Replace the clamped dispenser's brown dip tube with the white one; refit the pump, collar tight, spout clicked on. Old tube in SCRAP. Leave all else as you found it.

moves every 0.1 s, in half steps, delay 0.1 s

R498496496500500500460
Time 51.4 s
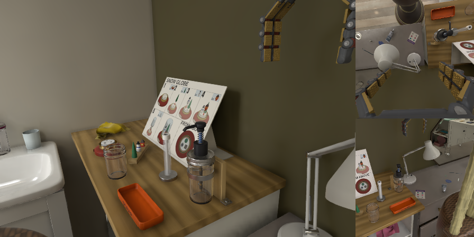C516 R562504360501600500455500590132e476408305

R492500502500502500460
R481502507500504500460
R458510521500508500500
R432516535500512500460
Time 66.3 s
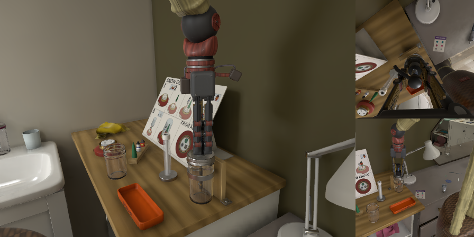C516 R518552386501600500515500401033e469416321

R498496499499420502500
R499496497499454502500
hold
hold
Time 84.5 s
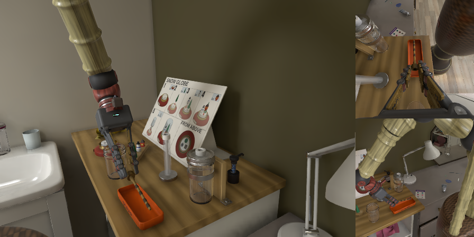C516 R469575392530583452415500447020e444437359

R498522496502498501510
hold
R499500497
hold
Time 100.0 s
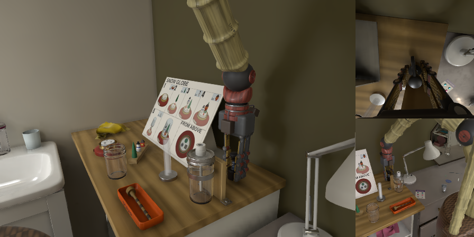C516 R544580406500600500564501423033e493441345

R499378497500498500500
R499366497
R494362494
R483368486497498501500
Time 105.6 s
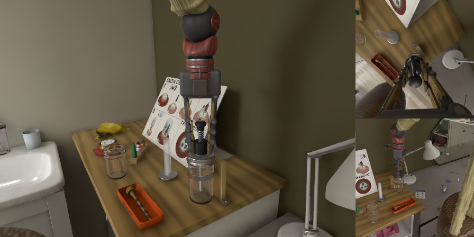C516 R518552386500600501598500482033e470416321

R499500497499548502500
hold
hold
hold
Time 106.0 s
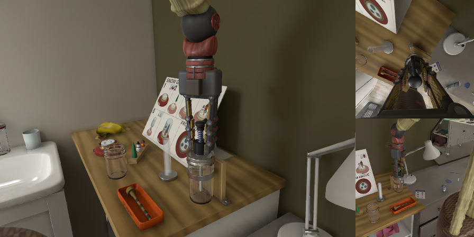C516 R518552386500600500589500455034e470416321

hold
hold
hold
R499496497500496500500
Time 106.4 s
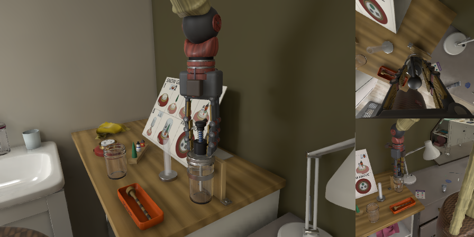C516 R518553386500600500589500455045e470416322

R499496497500474500500
R499496497500444500500
R499496497502414501500
R499496497502392501500
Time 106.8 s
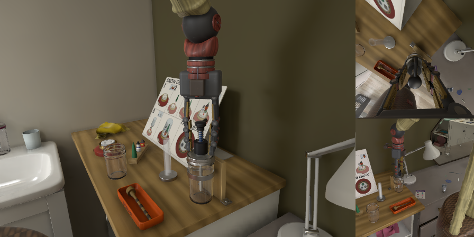C516 R518552386500600500599500487045e470416322

R499496497502382501500
R499496497501378498500
R498496496502378501500
R498496496502378501500
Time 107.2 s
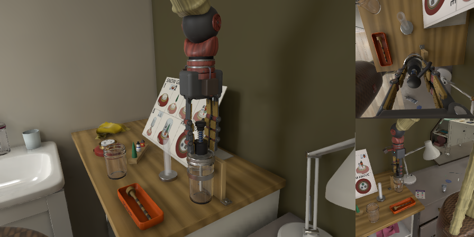C516 R518552386500600500577500564045e470416321

R499496497502380501500
R499496497500380500500
R499496497500380500500
R499498497502378501500
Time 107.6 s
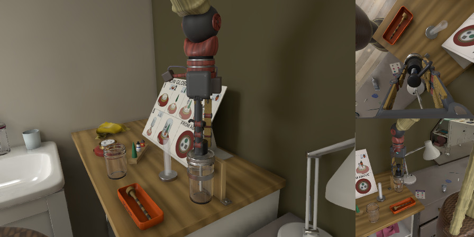C516 R518552386500600500505500600045e470416322

R499498497502378501500
R499496494502378501500
R499496497500380500500
R499496497500380500500
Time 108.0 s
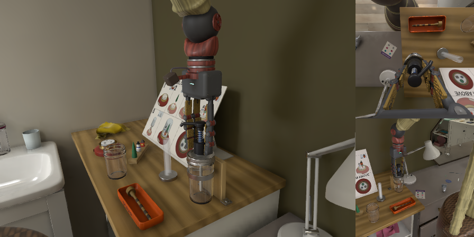C516 R518552386500600500429500570045e470416321

R499496497502378501500
R498496496502378501500
R498496496502378501500
R499496497503380499500
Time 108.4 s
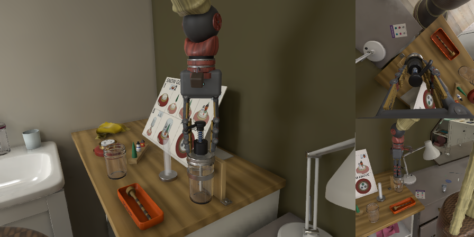C516 R518552386499600500400499494045e470416321

R499496497502380501500
R499496497500378500500
R499496497500378500500
R499496497503378499500
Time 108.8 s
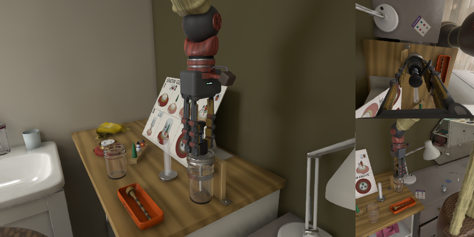C516 R518552386500600500430499429045e470416321

R498496496502380501500
R498496496502380501500
R499496497502380501500
R499496497502382501500
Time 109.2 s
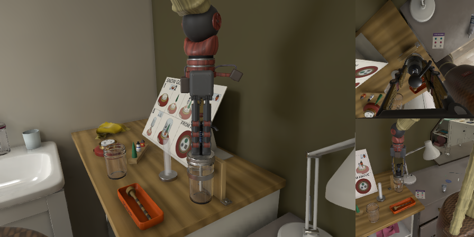C516 R518552386499600500505500400045e470416321

R499496497501398498500
R499496497501420498500
R498496496500454500500
R499496497
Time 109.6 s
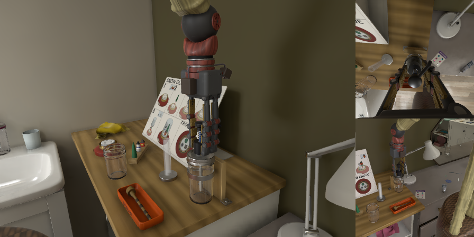C516 R518552386500600500566500425045e469416321

hold
R499496497502500501460
R499496497502500501460
R498496496500500500460
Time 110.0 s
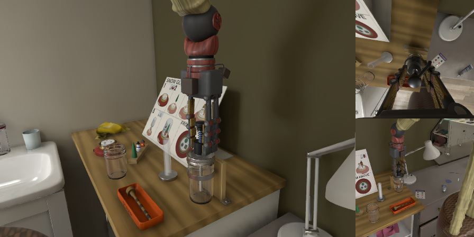C516 R518552386499600500567501426045e470416321

hold
hold
R499498497500500500461
hold
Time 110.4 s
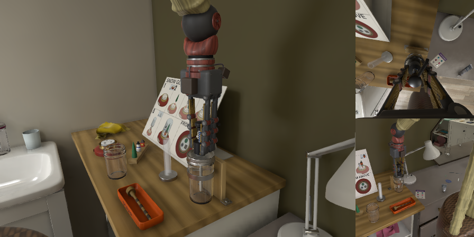C516 R518552386500600500567500426034e469416321

hold
Re510492511
hold
hold
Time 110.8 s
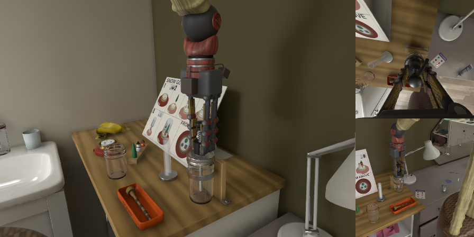C516 R518552386499600500567500426033e470415322

hold
R500498496501526498500
R500498496500556500500
R500498496500590500500
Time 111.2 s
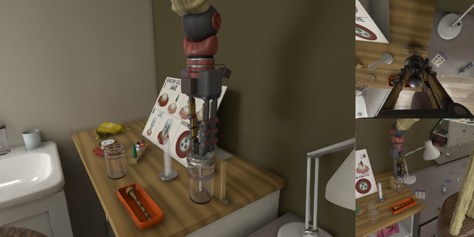C516 R518552386499600500554500416033e470415321

R500498496498608499500
R500498496498620499500
R500498496498622499500
R500498496498622499500
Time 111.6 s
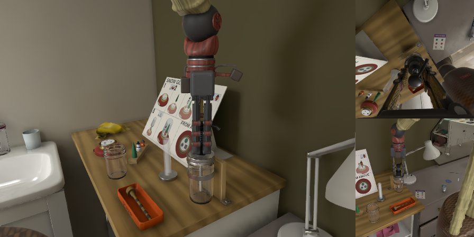C516 R518552386499600501479501402033e470415321

R500498496498622499500
R500498496497622501500
R500498496497622501500
R500498496497622501500
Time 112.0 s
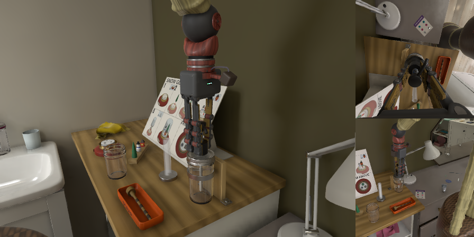C516 R518552386500600501414501450033e470415321

R499498497497624501500
R499498497496622502500
R499498497496622502500
R499498497497622501500
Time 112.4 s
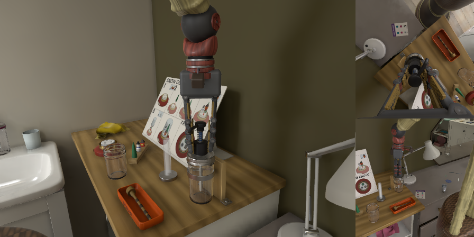C516 R518552386501600501402500521033e470415321

R499498497499622502500
R499498497499622502500
R499498497499620502500
R499498497499622502500
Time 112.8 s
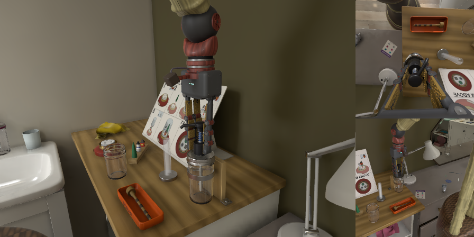C516 R518552386500600500450500587033e470415321

R499498497499622502500
R499498497499622502500
R499498497497620501500
R499498497497620501500
